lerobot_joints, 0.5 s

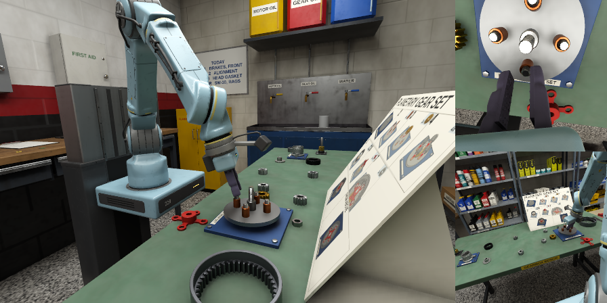R joints 42 28 18 116 1 30 120, 506 -190 75, 28 10 -96, 31 -95 -1, 21. Torso joints 495. Camera 698 -627 256, -42 88 -20, 90 42 -3
{"j1.pos": 42.1, "j2.pos": 27.8, "j3.pos": 18.2, "j4.pos": 115.8, "j5.pos": 1.4, "j6.pos": 30.0, "j7.pos": 119.8, "grip.pos": 28, "t1.pos": 495.3}

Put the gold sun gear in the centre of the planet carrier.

{"j1.pos": 38.9, "j2.pos": 26.0, "j3.pos": 23.2, "j4.pos": 112.5, "j5.pos": -2.8, "j6.pos": 38.7, "j7.pos": 111.3, "grip.pos": 80, "t1.pos": 495.4}
